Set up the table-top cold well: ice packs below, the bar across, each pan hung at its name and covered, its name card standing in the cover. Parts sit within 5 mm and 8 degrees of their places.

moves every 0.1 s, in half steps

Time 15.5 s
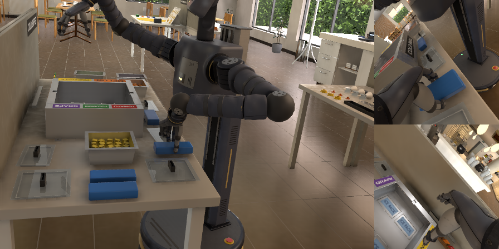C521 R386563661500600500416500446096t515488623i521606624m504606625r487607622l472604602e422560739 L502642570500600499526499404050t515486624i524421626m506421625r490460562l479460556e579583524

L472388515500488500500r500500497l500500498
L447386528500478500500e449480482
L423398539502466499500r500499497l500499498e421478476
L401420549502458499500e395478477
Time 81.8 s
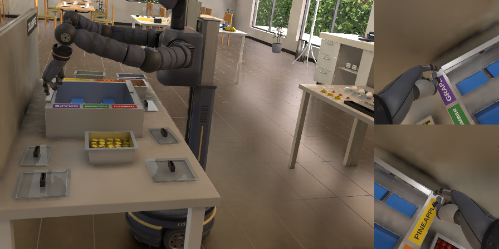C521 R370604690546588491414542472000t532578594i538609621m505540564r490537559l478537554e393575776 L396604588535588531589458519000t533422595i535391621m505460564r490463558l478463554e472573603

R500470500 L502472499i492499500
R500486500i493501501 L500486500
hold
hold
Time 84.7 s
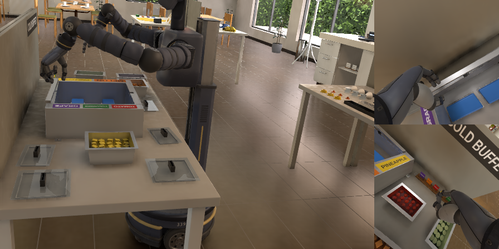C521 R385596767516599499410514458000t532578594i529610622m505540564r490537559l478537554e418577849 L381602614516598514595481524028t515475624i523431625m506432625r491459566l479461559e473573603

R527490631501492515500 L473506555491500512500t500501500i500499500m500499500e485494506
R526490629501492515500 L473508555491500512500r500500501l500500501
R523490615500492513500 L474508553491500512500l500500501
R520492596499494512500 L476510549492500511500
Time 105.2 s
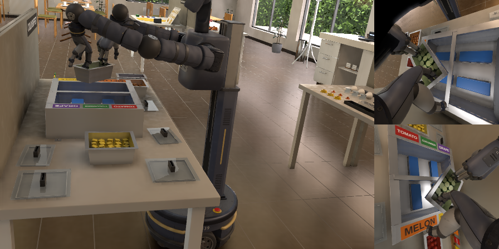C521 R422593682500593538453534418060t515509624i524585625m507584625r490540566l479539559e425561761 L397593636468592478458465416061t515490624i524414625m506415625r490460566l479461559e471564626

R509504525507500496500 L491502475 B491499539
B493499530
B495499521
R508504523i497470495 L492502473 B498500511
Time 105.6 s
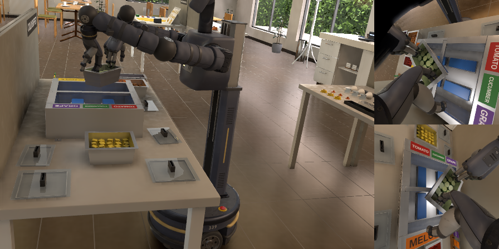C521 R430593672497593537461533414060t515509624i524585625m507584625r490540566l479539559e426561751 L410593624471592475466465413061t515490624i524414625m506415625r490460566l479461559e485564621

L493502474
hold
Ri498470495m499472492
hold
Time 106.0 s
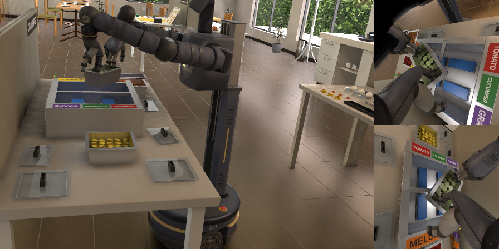C521 R430593672497593537462534414060t515509624i524585625m507584625r490540566l479539559e426561751 L410593624471592474466465412061t515490624i524414625m506415625r490460566l479461559e485564621

hold
R501500502500500500500 L501498502500500500500m500528493
R497498504502496499500m499473493 L503498489498496501500
R498498513508488498500 L506498452493482504500i498524496m500522494
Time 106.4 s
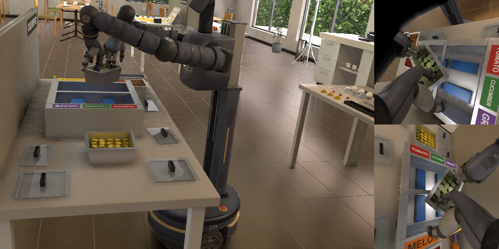C521 R429593671496593536462532413052t515509624i523577625m506576624r490540566l479539559e426561750 L411593626471593476466467412052t515490624i523423625m506423624r490460566l479461559e486565621

R491496509512478498500i498480496m499483495 L514496420488470504500i498520496m500518495
R479494495511468499500i498479496m499481494 L524494410490462503500i498521496m499519495
R469494485508462498500m499479494 L529494410492458502500m499522495
R463498481508460498500i499475496 L531496415494456501500
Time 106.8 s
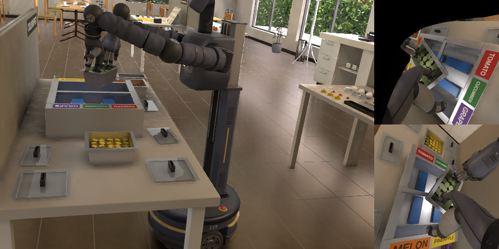C521 R424591666488593536482534408060t515509624i523585625m505584625r490540566l479539559e427561746 L415591615477592469486465407060t515490624i523415625m506416625r490460566l479461559e491565616

R459500474509462500500e517492468 L533498423494454501500i499526496m500523495e545496466
R459502465507462501500m500477495e527478458 L535502431494454501500
R458508459507462501500i499474496e536478453 L537508437494456501500
R457520462505464502500m501479495e537486451 L534520441493460499500m499521495
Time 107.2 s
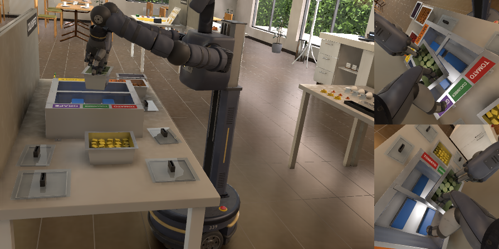C521 R416591655479592533509535407057t515509624i523582625m505581625r490540566l479539559e434559736 L422591605487592463514465407057t515490624i525419625m507419625r490460566l479461559e499565609

R462530475504472503500m501482495e527496462 L529532448495468498500i497522496
R473534496504486503500i499479496 L518538461495480498500m499517495
R482530512i499480497m500484496 L511532474i498519497m499516496
R485520519m499485496 L509518479m499515496
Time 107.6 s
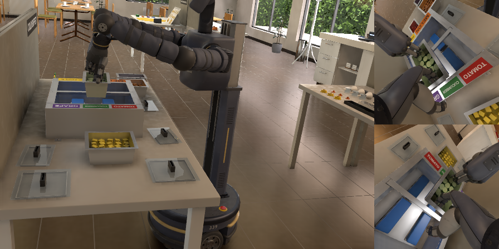C521 R413598649474592529522535409056t515509624i524580625m507580625r490540566l479539559e438560730 L424598600493592461526464410055t515490624i524420625m507420625r490460566l479461559e504569606

Ri498481497m499486496 L509508479i498518497m499514496
Ri498482498m499487497 Li498517497m499514497
Ri498482498m500488497 Lm499513497
Ri499483498m500488497 Li499516498m500512498
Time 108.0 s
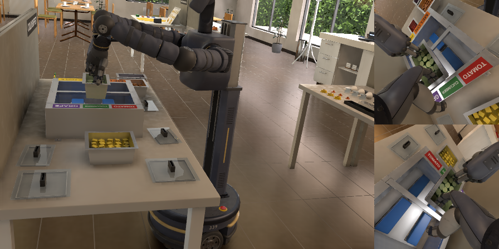C521 R412599649474592529522535409057t515509624i524582626m506581625r490540566l479539559e437560730 L425599600492592461526464410056t515490624i523419625m506420625r490460566l479461559e504569605

Rm500488497
Ri499483498m500489498 Li499515498m500511498
Lm500511498
Rm500490498 Li499515498m500511498
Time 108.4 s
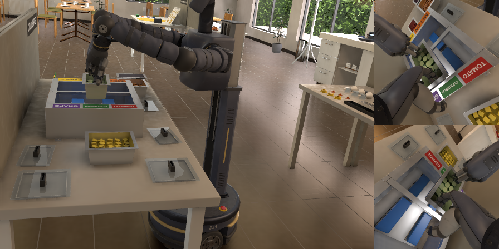C521 R412599649474592529522535409058t515509624i524583626m506582625r490540566l479539559e437560730 L425599600493592461526464411058t515490624i523417625m506418625r490460566l479461559e504569605

R486502517504500500500i499483498 L505504484496496497500m500511498
R484506517505500497500i499484498m500490498 L504506486496494497500m500511499
R483510518505498497500m499490498 L502510487497494495500i499516499m500511499
R483512516504498498500m499491498 L504514486497494495500i499515499
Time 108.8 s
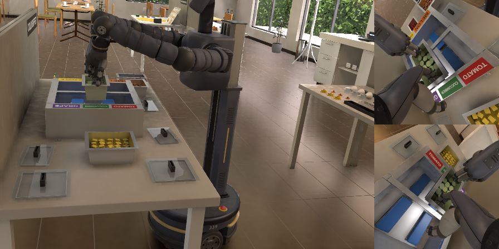C521 R411601650476592530524535410059t515509624i524583626m506583625r490540566l479539559e437561730 L424601600495592461527463411059t515490624i524416626m506416625r490460566l479461559e503570606

R486526517i498484498 L504526486
R490540515 L506540486m500511498
R491550514m500491498 L508550485
R491556514 L507556483
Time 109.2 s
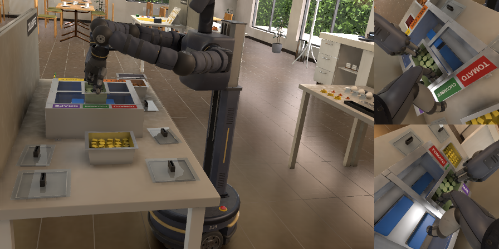C521 R410609650476593529524535410059t515509624i523584625m506583625r490540566l479539559e435566731 L424609601496592461527463411059t515490624i524416626m506416625r490460566l479461559e504573605

R491552514 L505552484i499516498
R490546515m501491499 L506546486m500510498
R490534515i500484498 L509534486
R491524514m500492499e494502506 L508522485
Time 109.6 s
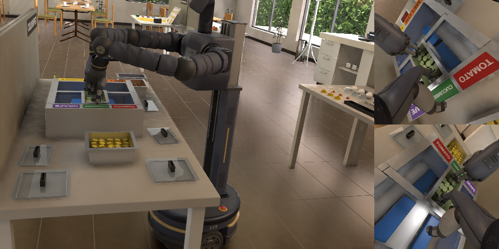C521 R410618650476593529524535410060t515509624i524584625m507584625r490540566l479539559e434571732 L424618601496592461527463411059t515490624i524416625m507417625r490460566l479461559e505578604

R491514514e495498503 L507512483
R491508514 L508510485i499515499m499509499
Rm500492499 Li499514499
R490506515
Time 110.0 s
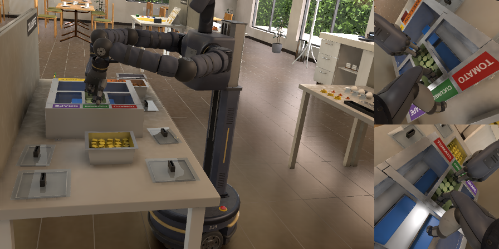C521 R411619650476593529524535409059t515509624i524584625m506583625r490540566l479539559e433571732 L424619601496592461528464411058t515490624i524417625m506417625r490460566l479461559e506579604

Lm500508500
Ri499485499 Li499513499m500507500
Rt500497500i499487500m500496500 Lt500502500i499511499m500505500
R491506509t500496500i499490500m500498500e499500503 L504506486t500504500i500508500m500502500e504492498
R496504505503500501500i499490500m500499500e500502500 L502504492497498499500i500507500m500501500
R498504501i499491500m500499500 L501502497500500500500i500506500m500500501
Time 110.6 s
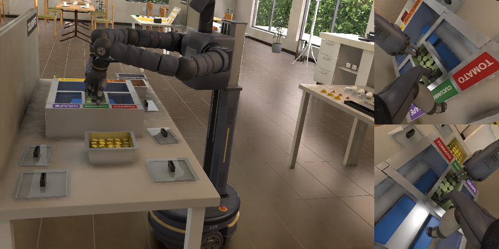C521 R411619650476593529524534409063t515506624i524584625m506584625r490540566l479539559e433571732 L424619601496592461528463411062t515493624i524417625m506416625r490460566l479461559e506578604

R500502496500500500500i499492500 L499500503i500505500
R501502490i499494500m500501500 L497500506i500504500m500499500
R503498489i500497500m500504500 L495500512i500502501m500497500
R502478492i500501500 L497498511i499500501m500496500
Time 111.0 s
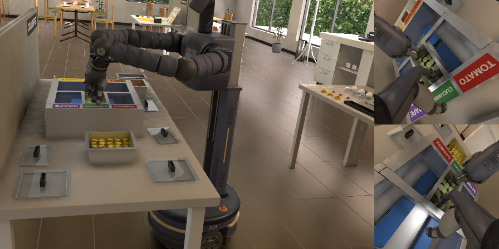C521 R411619648476593529524534409061t515506624i523578626m506585625r490540566l479539559e435572731 L424619602496592461528464411062t515494624i524420626m506415626r490460566l479461559e506579604

R502456499i500506500m500503500 L498496505i499497501
R494440523i501509500m500502500 L501478502i500495500
R486434553 L500458504i500495499
R476452590i501504500e448470589 L493438529i501495499
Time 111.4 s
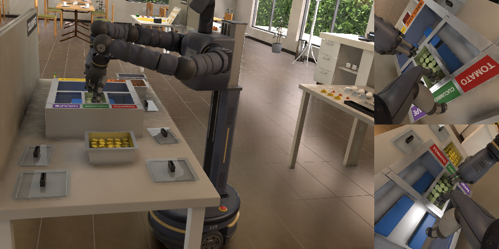C521 R410608652476593529524534409067t515505624i524586626m506588625r490540566l479539559e433566735 L424615603496592461528464411065t515494624i523416626m506412626r490460566l479461559e505577604

R468474617501500502500i500502500 L484430559497500499500
R464492631 L473444594495500498500e467466523
R465500633502502499500 L467468620495500498500i500499500e459474529
R466506632 L464484631495500498500e454482536
